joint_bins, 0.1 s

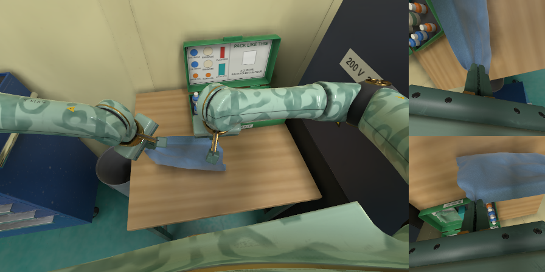R joints 66 31 -84 121 87 -118 -48, 399 -101 231, 32 -4 -95, 12 99 -1, 2. L joints 94 30 -120 114 73 -60 -19, 425 83 200, 29 -21 -94, -68 65 -35, 2. Torso joints 443. Base. Head -11 56. Camera 104 -14 688, 55 -11 -83, -20 -98 0

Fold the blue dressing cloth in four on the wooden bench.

128 128 128 128 128 128 129 10 128 128 128 128 128 128 129 10 128 128 128 128 128 128
